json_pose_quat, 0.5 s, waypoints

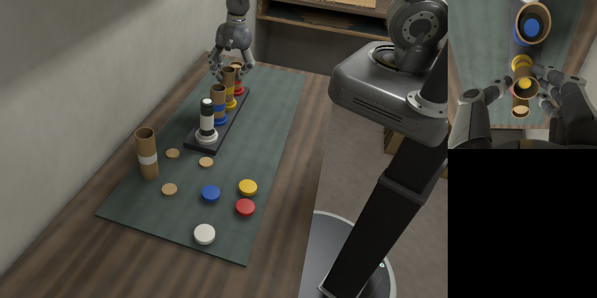R 525 95 163, 4 2 -100, 90 43 5, 52, tips 0 -32 174, 30 25 176, 0 43 179, -30 26 177. Base. Camera -109 875 720, 47 -58 -67, -75 -67 5
{"arm": {"position": [0.525, 0.095, 0.163], "rotation": [0.010, 0.532, 0.846, 0.020], "gripper": 0.052, "thumb": [0.000, -0.032, 0.174], "index": [0.030, 0.025, 0.176], "middle": [0.000, 0.043, 0.179], "ring": [-0.030, 0.026, 0.177]}, "base": [0.000, 0.000, 0.000]}

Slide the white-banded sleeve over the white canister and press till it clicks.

{"arm": {"position": [0.524, 0.101, 0.186], "gripper": 0.067, "thumb": [0.000, -0.045, 0.175], "index": [0.030, 0.044, 0.178], "middle": [0.000, 0.044, 0.178], "ring": [-0.030, 0.045, 0.177]}}
